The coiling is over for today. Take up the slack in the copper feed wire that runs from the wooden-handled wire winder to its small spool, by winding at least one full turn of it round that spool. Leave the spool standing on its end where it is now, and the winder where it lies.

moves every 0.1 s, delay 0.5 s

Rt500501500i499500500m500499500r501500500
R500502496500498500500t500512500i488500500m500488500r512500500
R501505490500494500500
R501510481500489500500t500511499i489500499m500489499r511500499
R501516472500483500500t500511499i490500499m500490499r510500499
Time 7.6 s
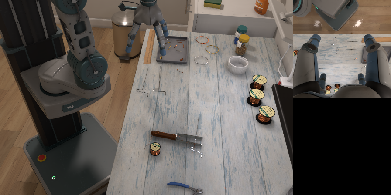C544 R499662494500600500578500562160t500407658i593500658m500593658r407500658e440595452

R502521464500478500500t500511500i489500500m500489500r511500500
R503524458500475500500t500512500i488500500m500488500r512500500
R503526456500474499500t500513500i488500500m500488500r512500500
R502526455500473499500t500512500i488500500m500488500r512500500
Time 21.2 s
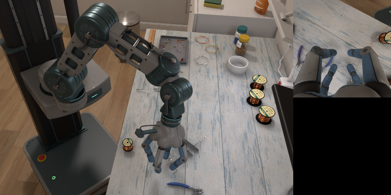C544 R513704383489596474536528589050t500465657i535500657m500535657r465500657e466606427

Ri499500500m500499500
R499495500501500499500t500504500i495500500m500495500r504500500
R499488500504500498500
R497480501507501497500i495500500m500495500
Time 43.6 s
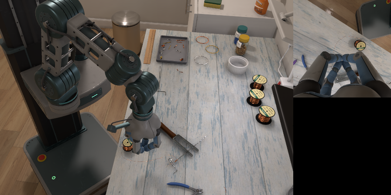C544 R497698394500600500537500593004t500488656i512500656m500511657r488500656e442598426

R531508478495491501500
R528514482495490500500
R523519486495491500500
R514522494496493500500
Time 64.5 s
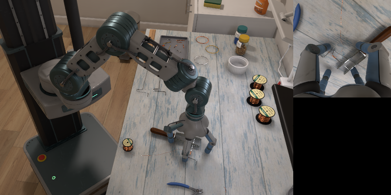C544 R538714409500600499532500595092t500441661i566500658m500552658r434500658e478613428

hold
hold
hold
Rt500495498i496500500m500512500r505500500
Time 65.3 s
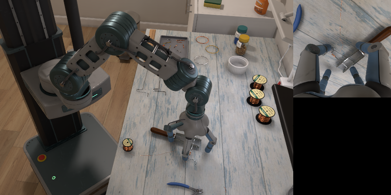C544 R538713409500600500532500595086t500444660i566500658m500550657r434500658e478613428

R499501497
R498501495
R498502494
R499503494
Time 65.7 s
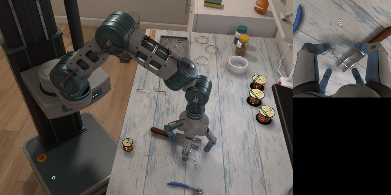C544 R538713409500600500532500595101t500439658i563500658m500560657r438500658e478612428

R499503496
hold
hold
hold
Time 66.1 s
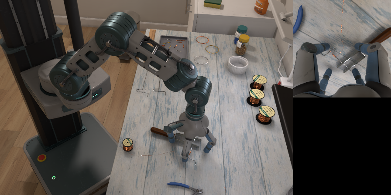C544 R538713408500600500532500595103t500438657i562500658m500561657r438500658e478613428

hold
hold
hold
hold
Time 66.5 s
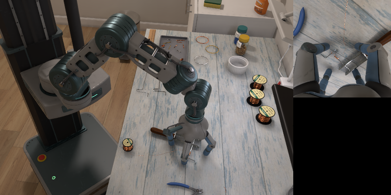C544 R537714406500600500532500595104t500438657i562500658m500561657r438500658e478613427

Rt500506500
Rt500504501
Rt500502501
Rt500502501
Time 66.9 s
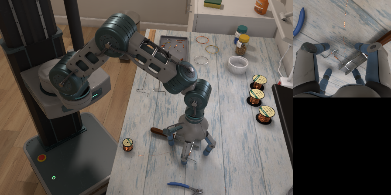C544 R537714406500600500532500595104t500438657i562500658m500561657r438500658e478613427

Rt500502501
Rt500502501
Rt500502501
Rt500502501
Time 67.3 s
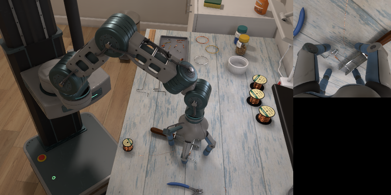C544 R537714406500600500532500595100t500442658i562500658m500561657r438500658e478613427

Rt500502501
Rt500502501
Rt500502501
Rt500503501
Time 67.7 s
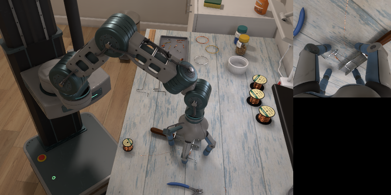C544 R537714406500600500532500595098t500444659i562500658m500561657r438500658e478613427

Rt500503501
Rt500504500
Rt500505500
hold
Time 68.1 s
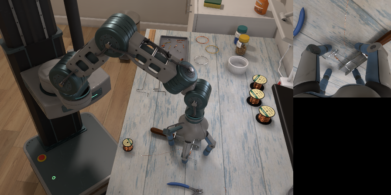C544 R537714406500600500532500595096t500446660i562500658m500561657r438500658e478613427

hold
hold
hold
hold
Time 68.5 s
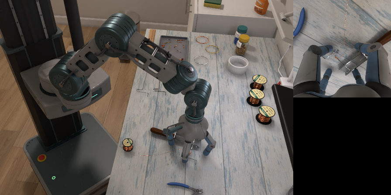C544 R537714406500600500532500595092t500450661i562500658m500561657r438500658e478613427

R499501501500496500500t500506496i491500500m500490500r509500500
R498501502500492500500i488500500m500488500r512500500
R497501504500488500500i488500500m500488500r512500500
R496500505500485500500i488500500m500504500r512500500
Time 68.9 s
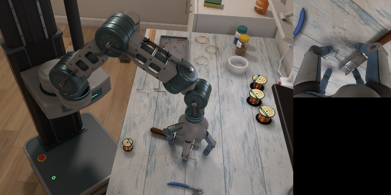C544 R537714406500600500532500595090t500452661i562500658m500561657r438500658e478613427

R497500506500485500500t500502500i499500500m500499500r501500500
R498500506500488500500t500506499i495500499m500493499r505500499
R500500505500492500500i495500499m500488499r505500499
R502500504i493500499m500490499r507500499
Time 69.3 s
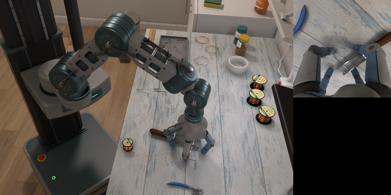C544 R537714407500600500524500597076t500458658i554500658m500553657r446500658e478613427

R503500503501499501500t500505499i494500499m500492499r507500499
R503500503t500505499m500494499r506500499
R502500503500500500500t500494501i499500500m500496500r504500500
R502500503t500491502i499500501m500495501
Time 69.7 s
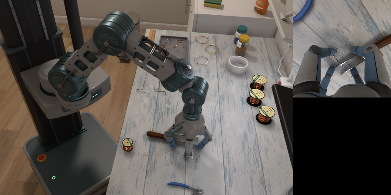C544 R536714409500600499505500600069t500462657i547500657m500549657r452500658e476612428

R503500504500499500500t500489502m500495501r505500500
R503501504500498500500m500494500r506500500
R503501503500496500500t500492501r507500500
R503501502500494500500m500493499r508500499
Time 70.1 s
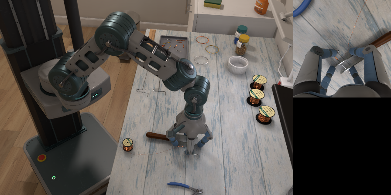C544 R537714410500600500503500600060t500466656i542500657m500545657r455500657e477613428

R504501501500493500500
R504500500500492500500t500499500m500496499r502500499
R503500500500493500500t500502500m500498499r498500500
R502501501500494500500t500503500r497500500
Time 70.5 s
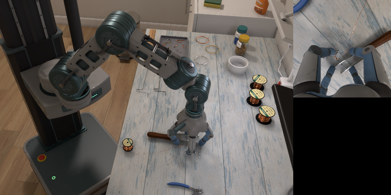C544 R538714412500600500501500600066t500459657i541500658m500544658r455500658e478613429

R501500501t500504500m500500499
hold
Rt500504500m500501500
Rt500503499m500502500
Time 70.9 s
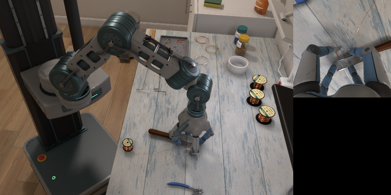C544 R539714412500600500490500600067t500453658i541500658m500539658r461500657e479613429

hold
hold
Rt500501500m500501501
hold
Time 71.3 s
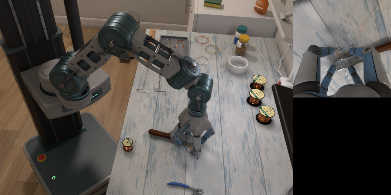C544 R540714412500600500486500599063t500457658i541500658m500539657r459500657e479614429

hold
hold
hold
R503500499500499500500
